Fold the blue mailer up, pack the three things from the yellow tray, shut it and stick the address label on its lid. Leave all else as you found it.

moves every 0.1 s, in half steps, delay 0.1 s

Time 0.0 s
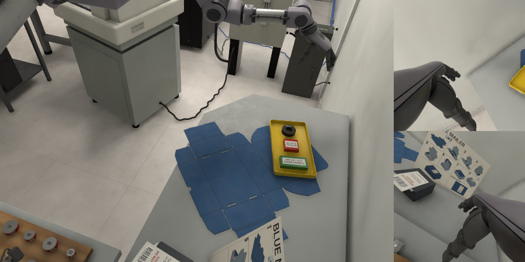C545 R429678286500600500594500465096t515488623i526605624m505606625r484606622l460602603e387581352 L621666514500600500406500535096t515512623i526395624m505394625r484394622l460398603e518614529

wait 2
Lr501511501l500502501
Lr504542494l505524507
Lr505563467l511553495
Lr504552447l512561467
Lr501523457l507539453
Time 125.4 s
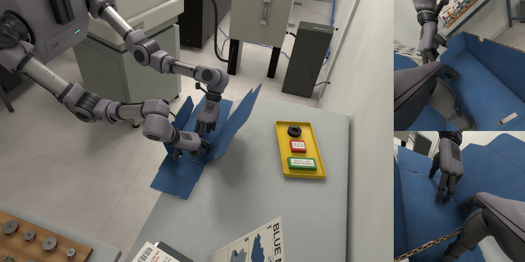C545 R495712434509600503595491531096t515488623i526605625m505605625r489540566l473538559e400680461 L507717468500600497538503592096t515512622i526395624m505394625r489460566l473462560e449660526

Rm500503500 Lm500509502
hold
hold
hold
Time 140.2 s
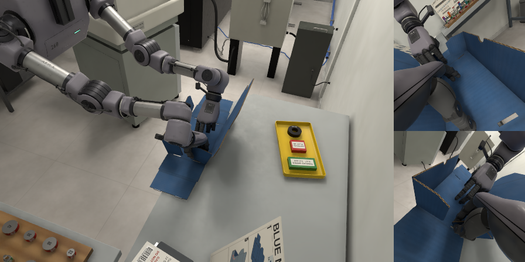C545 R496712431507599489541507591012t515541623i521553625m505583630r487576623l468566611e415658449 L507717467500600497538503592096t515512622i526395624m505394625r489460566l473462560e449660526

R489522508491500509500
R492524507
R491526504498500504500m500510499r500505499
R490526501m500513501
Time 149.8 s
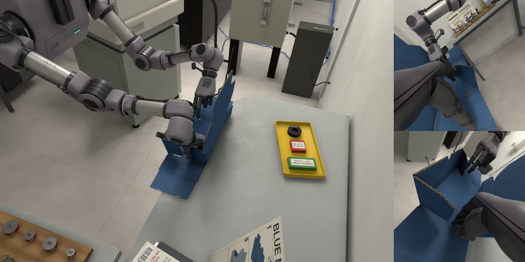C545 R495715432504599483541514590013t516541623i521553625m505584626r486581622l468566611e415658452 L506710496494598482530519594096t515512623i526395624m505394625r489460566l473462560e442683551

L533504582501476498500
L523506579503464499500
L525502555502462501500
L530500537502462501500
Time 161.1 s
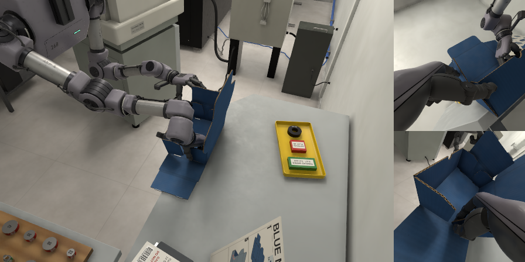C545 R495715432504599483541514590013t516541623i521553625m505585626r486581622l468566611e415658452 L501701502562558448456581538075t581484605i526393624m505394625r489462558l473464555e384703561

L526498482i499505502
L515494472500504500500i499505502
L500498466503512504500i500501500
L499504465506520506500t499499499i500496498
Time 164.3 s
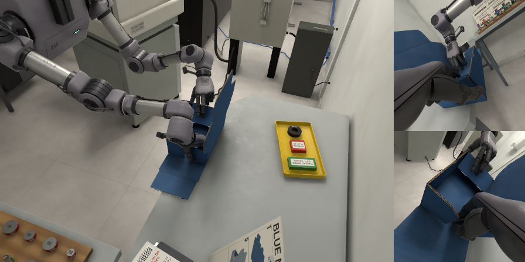C545 R495715432504599483541514590013t516541623i521553625m505585626r486581622l468566611e415658452 L504708491501594465499535594064t560472617i526395624m505391625r489462558l473464555e432691557

Lt489497503m500509501
Lt489497502
Lt489497502m500507500
hold
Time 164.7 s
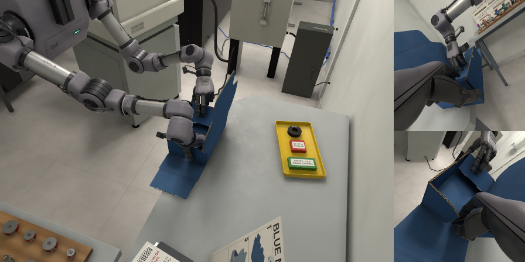C545 R495715432504599483541514590014t516541623i521553625m505586626r486581622l468566611e415658452 L504708491501594465499535594063t552472620i526394624m505395626r489462558l473464555e433691557

L502504496507504499500t465511504i499506501m500499500r500498508l500499505
L505500487519512499500i499508501
L506498476527518497500t472509502i499507501
L505498471533522498500t491505499
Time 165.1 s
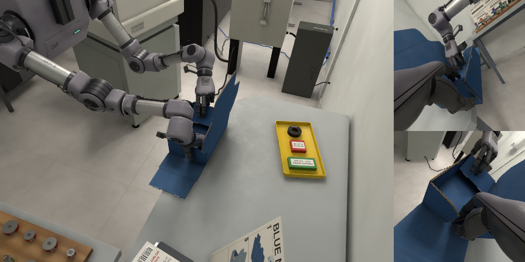C545 R496715432504599483541514590014t516541623i521553625m505586626r486581622l468566611e415658452 L505708491500596471503529596068t524481625i525399625m505395625r489462563l473463558e435688553

L503498474533522498500t499495499i500503501m500505500r500499500l500500499
L503498479534522496500r500499499
L502500483535522494500r500499498l500500498
L499504493534518491500t500496500i500503501m500502501r500500498l500499498
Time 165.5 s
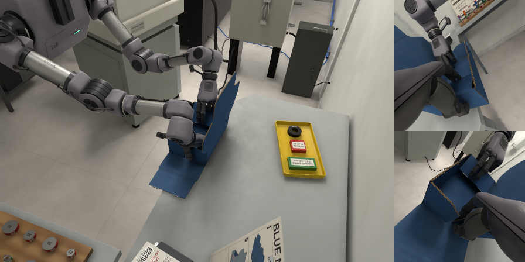C545 R495715432504599483541514590014t516541623i521553625m505586626r486581622l468566611e415658452 L507707486500600494519506598065t516481624i525403626m505398625r489460565l473463559e441678538

L496510498534516491500t499495499i500503500
L495514502535514490500m500501500r500500499
L496512503528512490500m500501500
L495508504t500497500m500502500
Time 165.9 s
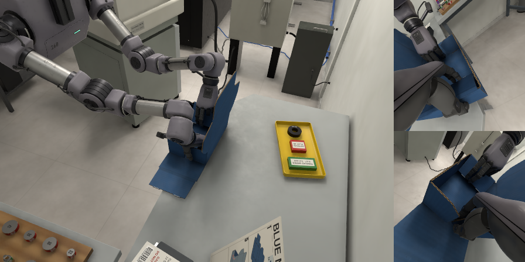C545 R496715432504599483541514590014t516541623i521553625m505586626r486581622l468566611e415658452 L508708485507598519531480593061t515479624i525405626m505400626r489460563l473462557e442670528

L497504505505502498500t500497500i500502500
L497504505t500497500
Li500503501m500502500
L497504505t500497500
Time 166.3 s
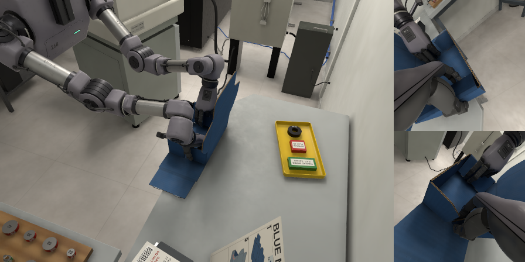C545 R495715432504599483541514590014t516541623i521553625m505587626r486581622l468566611e415658452 L508709486510596525533473590059t515477624i525405626m505401626r489460563l473462557e442668526

hold
L497504505i500503500
L497504505
L499502506m500501500
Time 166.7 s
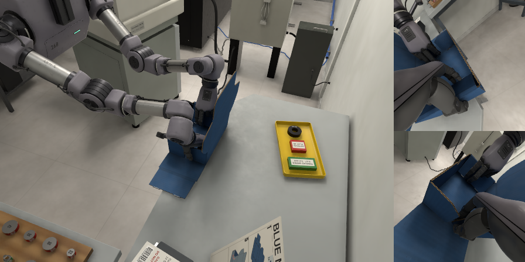C545 R495715432504599483541514590014t516541623i521553625m505587626r486581622l468566611e415658452 L508709486510596525533473590057t515476624i525406626m505403626r489460563l473462557e442668526

L498502508503500499500i500503500
Li500504500m500502500
Lt500498500
hold
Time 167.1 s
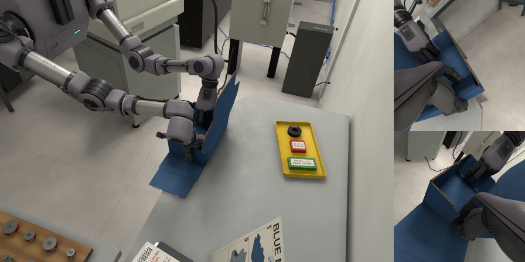C545 R495715432504599483541514590014t516541623i521553625m505587626r486581622l468566611e415658452 L508709487510596526533472590055t515475624i525406626m505403626r489460563l473462557e442668526

Lt500497499
L497502505i500504500m500502499
hold
Lm500502500
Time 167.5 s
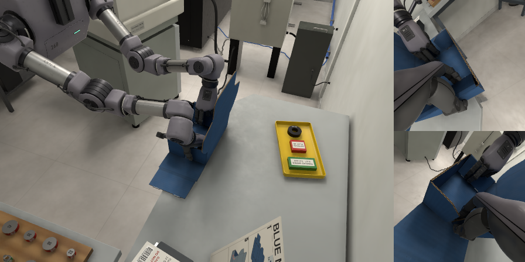C545 R495715432504599483541514590014t516541623i521553625m505587626r486581622l468566611e415658452 L508709487510596526533472590053t515474623i525407626m505404626r489460563l473462557e442668526

Lt500498500m500502500
Li500504500
L496504500t501497500
L495504497503500499500
L494504494t501495499i500503500m500502500
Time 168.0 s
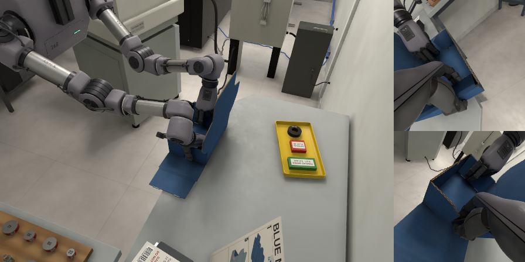C545 R495715432504599483541514590014t516541623i521553625m505587626r486581622l468566611e415658452 L508709487510596526533472590051t515474624i525409625m505406625r489460563l473462557e442668526

L493504492t501493499i500504501m500503501r500500499l500500499
L493504492t501490498
L491506491t501488497m500503500r500500498
L491506488502500501500t501486497i500502500l500500499
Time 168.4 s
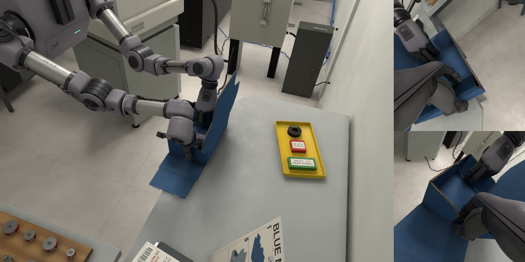C545 R496715432504599483541514590014t516541623i521553625m505585626r486581622l468566611e415658452 L508709486510596527533471590051t515476624i524412626m505409626r489460562l473462556e442667525

L489506487t501484497i500502500m500503500r500499499
Lt501482496i500502500r500499499
Lt501481496m500502500l500499499
Lt501480495r500500499
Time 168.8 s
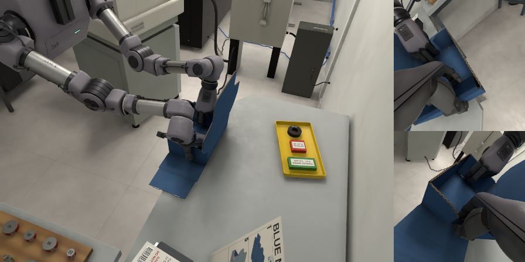C545 R496715432504599483541514590013t516541623i521553625m505584626r486581622l468566611e415658452 L507710485510595528533470590050t515477624i524413626m505411626r488459560l473462555e442667524

Lt501479495i500502500m500503500r500500499
Lt501478494i500503500l500500499
Lt501477494i500504500m500504500r500500499
Lt501476493i500504500l500500499
Lt501475493i500504500m500504499r500499499l500500499
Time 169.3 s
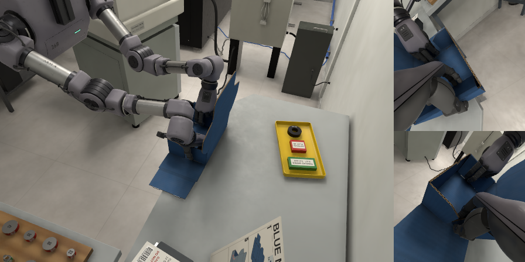C545 R496715432504599483541514590013t516541623i521553625m505584626r486581622l468566611e415658452 L507710486510595528533470590048t515476624i524414626m505412626r488459559l473461554e442667524

Lt501475492r500499499
Lt502474492i500504500m500504499r500499499
Lt502474492i500504500m500503500r500500499l500499499
Lt502473491i500504500m500503500r500500499
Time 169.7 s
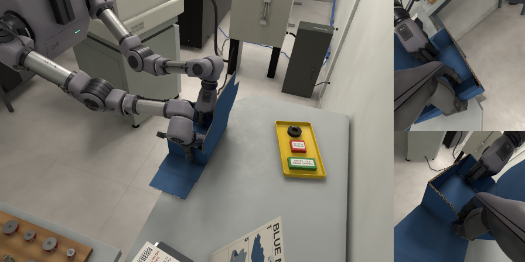C545 R496715432504598483541514590013t516541623i521553625m505583626r486581622l468566611e415658452 L507710486510595529533470590043t515474623i524416626m505415625r488458558l473461553e442667524

Lt502473491i500504500m500503500r500500499l500499499
Lt502472490i500504500m500503500l500500499
Li500504500r500499499
Li501504500l500500499
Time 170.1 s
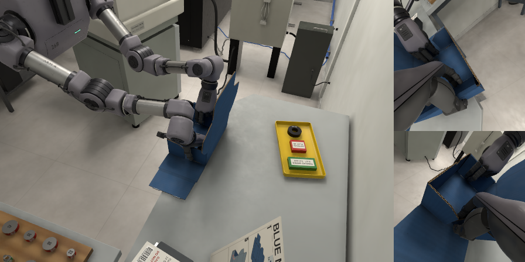C545 R496715432504598483541514590012t516540623i521553625m505582626r486581622l468566611e415658452 L508710486510595529533469589039t516472623i524418626m505417625r488458557l472460552e442667524

Li501503500
Li501503500r500500499
L491506488500500500500i501503500
L491506488501500498500i501503500
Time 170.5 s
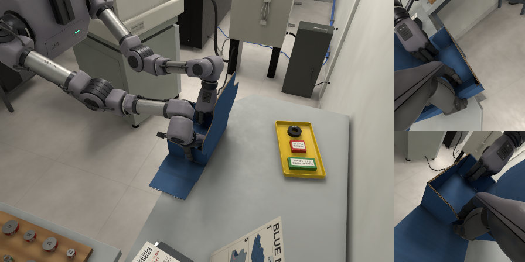C545 R496715432504598483541514590012t516540623i521553625m505582626r486581622l468566611e415658452 L508710486510595529533469589038t516471623i524419626m505417625r488457556l472460551e442667524

L491506488503502499500t501475491i501503500
L491508488503502499500i501503500
L491508488504502497500i501503500
L490508490505500498500t502477491i500506499m500502499
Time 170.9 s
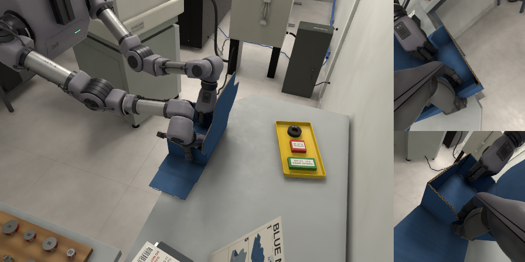C545 R496715432504598483541514590012t516540623i521553625m505582626r486581622l468566611e415658452 L508710486512594532532466588036t516470623i523420626m505418625r488457556l472460551e441667523

L491508491504500500500
L491508491504502500500t502478492
L490508490503502499500m500501500
hold
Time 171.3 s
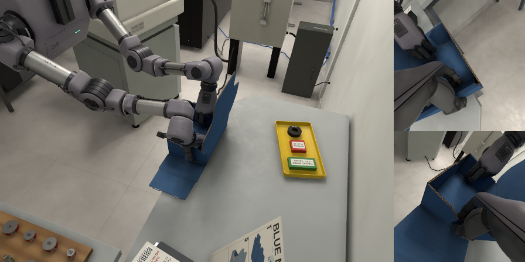C545 R496715432504598483541514590012t516540623i521553625m505582626r486581622l468566611e415658452 L508710486513593535532462587032t516468622i523422625m505420624r488457556l472460551e441666522

L490508490500500500500i500503500
hold
hold
L490508490502502501500
L491510491504502500500
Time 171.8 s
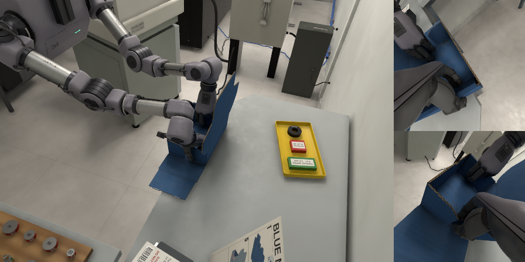C545 R496715432504598483541514590012t516540623i521553625m505582626r486581622l468566611e415658452 L508710486514592536531461587032t516468622i523422626m505420624r488457556l472460551e441666522

L491510491505500498500
L489510492505500498500
L489510492504500500500t501480493
L490510492505500498500
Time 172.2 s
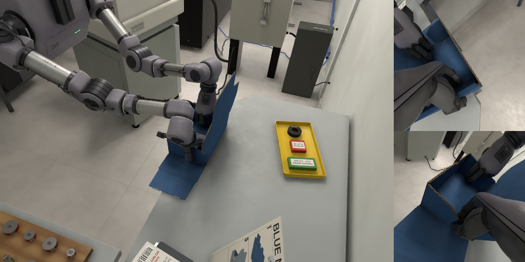C545 R496715432504598483541514590012t516540623i521553625m505582626r486581622l468566611e415658452 L508710487515591539531458586031t516467622i523422626m505420624r488457556l472460551e440665521

L490510492507500499500
L490510492507502499500
Li500504500
L490512492505500498500t500481493i500504500
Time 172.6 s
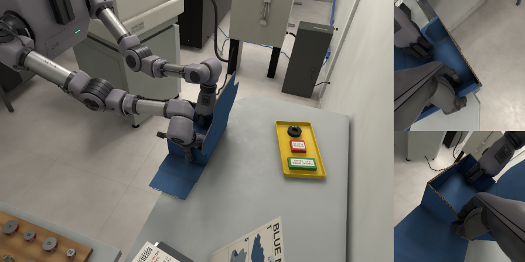C545 R496715432504598483541514590012t516540623i521553625m505582626r486581622l468566611e415658452 L508710487516590541531456584032t517467622i523421626m505418624r488457556l472460551e440665521

Li500504500m500502500
Lt501480493
L489510494
L491510495504500500500
L492508498
L493506501503500499500
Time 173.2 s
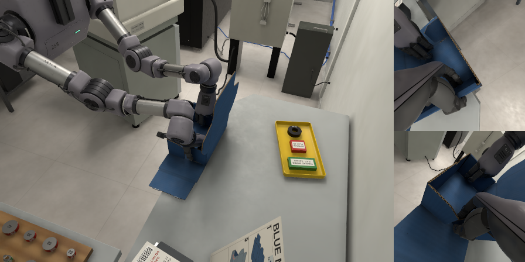C545 R496715432504598483541514590012t516540623i521553625m505582626r486581622l468566611e415658452 L508710487516590541531456584032t517467622i523421626m505418624r488457556l472460551e440665521

L493506501502500501500
L495504502
L495504502502500501500t501483494i500506500m500504500
L494504503t502477492i499513498m500511498
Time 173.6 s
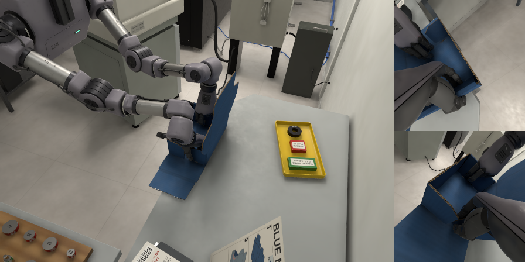C545 R496715431504598483541514590013t516541623i521553625m505583626r486581622l468566611e415658452 L509710487515590540531457585031t516465622i524420626m505417624r488457556l472460551e441665521

L495504504i499514498
L495504504503500499500m500512498
Lt502478491
hold
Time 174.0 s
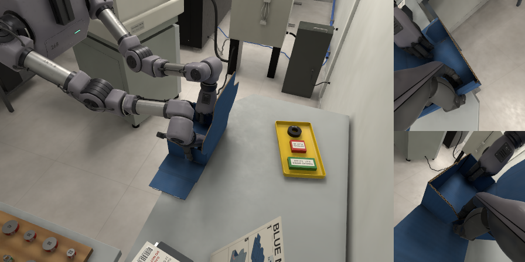C545 R496715431504598483541514590013t516541623i521553625m505583626r486581622l468566611e415658452 L509710488515591540531458585025t516462622i523422625m505420624r488457556l472460551e441666522

Lt502478491i499513497m500510498
Lt502478491
Lt503478491i499512498m500509498
hold
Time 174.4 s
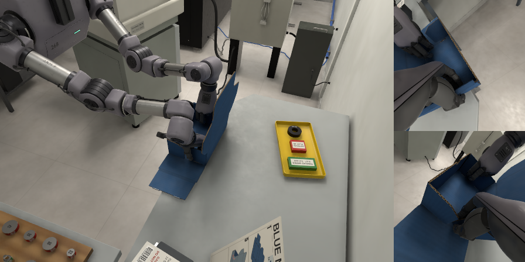C545 R496715431504598483541514590012t516541623i521553625m505583626r486581622l468566611e415658452 L509710488515590540531457585020t516460622i523426624m505423624r488457556l472460551e441666522

hold
Lt503478490
Li499509498
hold
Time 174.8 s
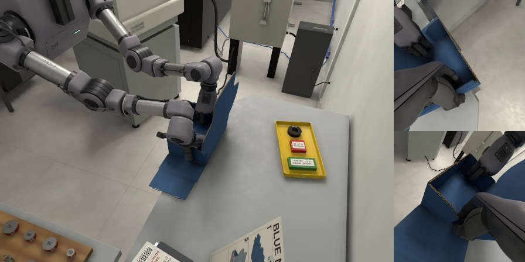C545 R496715431504598483541514590012t516541623i521553625m505583626r486581622l468566611e415658452 L509710488515590540531457585018t516459622i523427625m505425624r488457555l472460551e441666522

hold
hold
L493506496
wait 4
L493502496485500506500t501489496i500504500m500503500
L492500498471500511500t500499500i500500501m500500501
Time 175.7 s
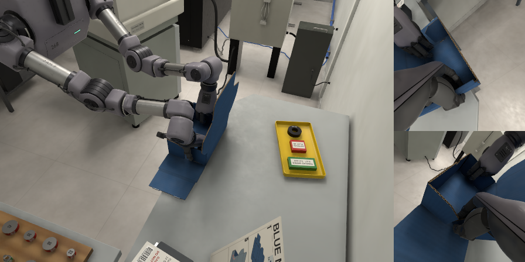C545 R496715431504598483541514590012t516541623i521553625m505583626r486581622l468566611e415658452 L509710488515590540531457585018t516459622i523427625m505425624r488457555l472460551e441666522

L494498499466500513500t500500499i500498500m500497500
L495498497468500512500t500499499i500497500
L495502497488500505500t500498499i500497500m500497500
L493506496511500497500
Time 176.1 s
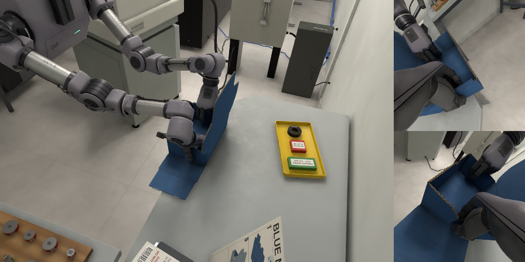C545 R496715431504598483541514590013t516541623i521553625m505583626r486581622l468566611e415658452 L508709487507598519534480592025t516466623i523427625m505425624r488457555l472460551e443670529

L492510493520500493500t500497499i500497500m500497501
L492512493522500494500t500496498i500497500m500499500
L492510493520500493500
L494510494520500493500t501493497m500501499
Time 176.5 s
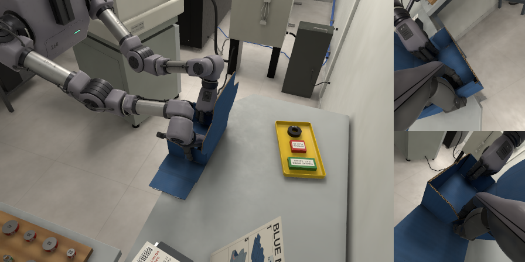C545 R496715431504598483541514590013t516541623i521553625m505583626r486581622l468566611e415658452 L508710487511595530533469589031t515468624i523423625m505422624r488457555l472460551e442667525

L492510493517500493500t501491497
L492508493516500495500t501490497m500501500
L490508492511500497500t501489497i500501499m500501500
Lt501489497i500502499
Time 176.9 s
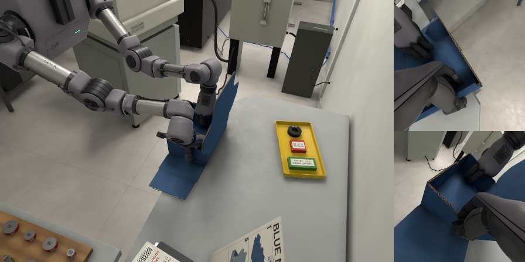C545 R496715432504598483541514590012t516540623i521553625m505582626r486581622l468566611e415658452 L508711487515590541530456584031t516469623i523422625m505423623r488457555l472460551e441665521

L490506492503502499500t501487497i500503500m500502500
Lt499505502i500501501m500498502r501503511l501502509
Li500499501
Lt499499500i500501500m500501501r500502508l500502506
